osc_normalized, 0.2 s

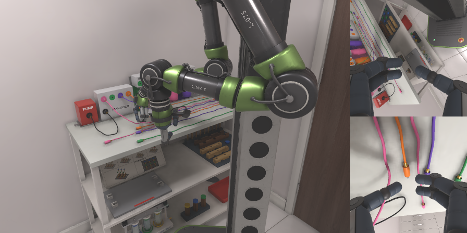R 400 -319 49, 20 20 -96, -61 79 3, 22, tips 0 -20 130, 12 19 130, -12 19 131. L 171 92 208, -13 -62 -77, 11 76 -64, 21, tips 0 20 130, 12 -18 131, -12 -18 131. Base. Camera 70 847 591, 11 -91 -40, -99 -10 -4

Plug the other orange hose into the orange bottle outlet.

[0.001, 0.000, -0.008, 0.001, -0.001, 0.005, 0.65, 0.000, 0.000, 0.000, 0.000, 0.000, 0.000, 0.000, 0.000, 0.000, 0.000, 0.000, 0.000, 0.000, 0.000, 0.000, 0.67, 0.000, 0.000, 0.000, 0.000, 0.000, 0.000, 0.000, 0.000, 0.000, 0.000, 0.000, 0.000]
